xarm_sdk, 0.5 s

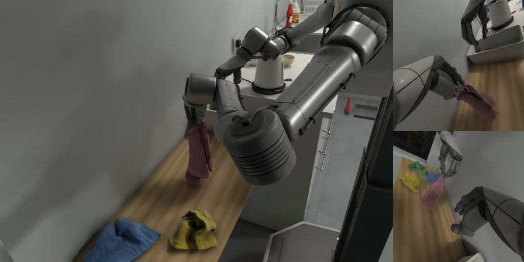R 473 -15 293, 11 13 -99, 66 73 17, 33, tips 14 26 134, 25 75 135, 7 75 135, -11 76 132. L 505 200 291, 10 -14 -99, -57 80 -17, 0, tips 18 -45 133, 25 -62 136, 7 -59 134, -11 -56 131. Camera 139 1014 818, 35 -77 -54, -92 -38 -6
right.set_servo_cartesian([473.4, -15.1, 292.8, 170.3, 0.0, 138.0])
right.set_gripper_position(272)
right.move_thumb(14.5, 25.7, 134.5)
right.move_index(25.2, 74.9, 135.4)
right.move_middle(6.6, 75.3, 135.5)
right.move_ring(-11.4, 75.6, 131.5)
left.set_servo_cartesian([504.5, 200.3, 290.7, -170.1, -0.1, -144.8])
left.set_gripper_position(0)
left.move_thumb(17.8, -45.5, 132.6)
left.move_index(24.5, -62.3, 135.7)
left.move_middle(6.6, -59.4, 134.2)
left.move_ring(-11.0, -55.7, 131.2)

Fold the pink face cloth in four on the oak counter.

right.set_servo_cartesian([467.0, -10.5, 271.5, 170.9, -0.1, 136.5])
right.set_gripper_position(263)
right.move_thumb(14.4, 26.7, 134.5)
right.move_index(25.3, 75.5, 135.5)
right.move_middle(6.6, 75.5, 135.6)
right.move_ring(-11.5, 75.8, 131.6)
left.set_servo_cartesian([506.8, 208.7, 267.0, -170.1, -0.3, -140.5])
left.move_thumb(20.8, -73.2, 118.6)
left.move_index(21.5, -42.1, 126.6)
left.move_middle(6.2, -51.4, 130.2)
left.move_ring(-11.0, -55.6, 131.2)
